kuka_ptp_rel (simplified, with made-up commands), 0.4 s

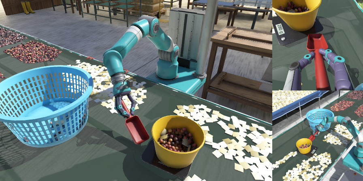R joints -1 41 72 30 64 -28, 602 143 105, 30 60 -74, 95 -28 16, 11, tips 0 -13 122, 10 10 123, -10 16 123. Torso joints 507. Camera 1053 545 608, -65 -52 -55, -62 79 -2

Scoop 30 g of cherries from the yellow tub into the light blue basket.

PTP_REL {A1 2.04, A2 -4.37, A3 7.09, A4 5.13, A5 -2.86, A6 -1.83}
GRIP(0.0)
SET_thumb({thumb_x 0.0, thumb_y -1.0, thumb_z 0.0})
